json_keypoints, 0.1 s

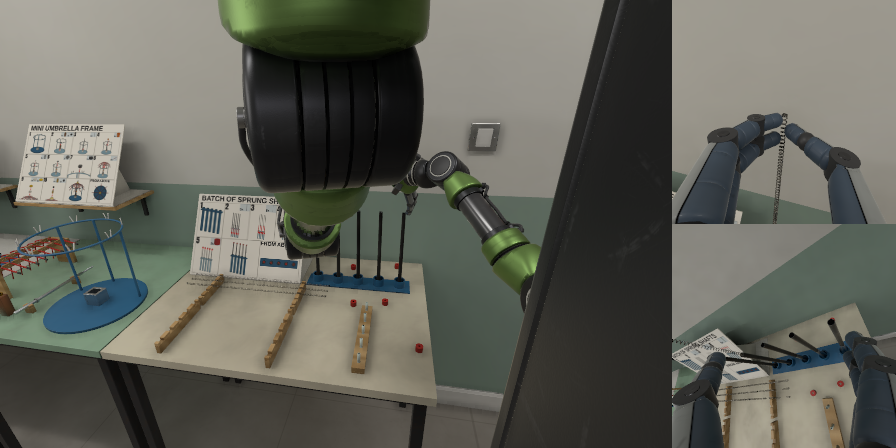R 721 214 1063, 68 34 -65, -1 -88 -47, 126, tips 0 -75 146, 12 74 147, -12 74 147. L 764 380 1397, 98 22 0, 22 -98 1, 2, tips 0 9 145, 12 -10 146, -12 -10 146. Base. Camera -180 155 1364, 89 21 -40, 22 -97 -2
{"right": {"points": [639.3, 173.1, 1140.6, 721.3, 278.4, 1096.8, 720.4, 149.3, 1028.4], "thumb": [0.0, -74.9, 145.6], "index": [11.5, 73.7, 146.7], "middle": [-11.5, 73.7, 146.7]}, "left": {"points": [646.9, 354.1, 1396.4, 766.5, 369.3, 1397.1, 761.6, 391.1, 1396.8], "thumb": [0.0, 9.3, 145.1], "index": [11.5, -10.1, 145.8], "middle": [-11.5, -10.1, 146.0]}, "base": [0.0, 0.0, 0.000]}

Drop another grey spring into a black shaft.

{"right": {"points": [639.5, 173.1, 1140.4, 721.6, 278.3, 1096.6, 720.6, 149.2, 1028.3], "thumb": [0.0, -74.8, 145.6], "index": [11.5, 73.6, 146.8], "middle": [-11.5, 73.6, 146.8]}, "left": {"points": [644.0, 349.6, 1331.0, 763.4, 364.9, 1332.8, 759.2, 384.5, 1332.8], "thumb": [0.0, 3.2, 142.6], "index": [11.5, -5.1, 143.9], "middle": [-11.5, -5.0, 144.1]}, "base": [0.0, -0.1, 0.000]}
